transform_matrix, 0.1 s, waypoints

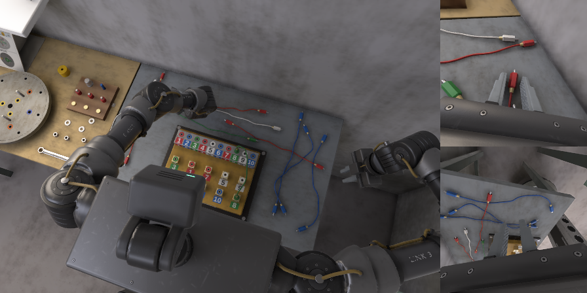R 412 -381 196, -13 28 -95, -91 -42 0, 21. L 593 328 15, 40 70 -60, 87 -50 0, 26. Base. Camera 83 -101 1238, 27 13 -95, 32 -95 -4
right matrix: 0.400 -0.908 -0.126 0.412 -0.864 -0.419 0.280 -0.381 -0.308 -0.003 -0.952 0.196; gripper: 0.021
left matrix: 0.297 0.867 0.399 0.593 0.517 -0.498 0.697 0.328 0.803 -0.001 -0.596 0.015; gripper: 0.026
base: 0.000 0.000 0.000

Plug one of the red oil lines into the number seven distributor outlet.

right matrix: 0.399 -0.908 -0.130 0.412 -0.859 -0.419 0.294 -0.381 -0.322 -0.006 -0.947 0.196
left matrix: 0.300 0.865 0.403 0.593 0.522 -0.502 0.689 0.329 0.798 0.003 -0.602 0.013
